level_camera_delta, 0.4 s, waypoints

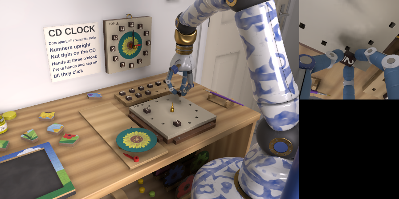R 126 416 881, 0 100 0, -58 0 81, 21, tips 0 -18 146, 16 9 146, -16 8 146. Base. Camera 489, 1 46 89, 100 -3 0

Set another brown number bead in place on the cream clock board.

R501510499498495500485t500501499i495499498m505499498 B500500500
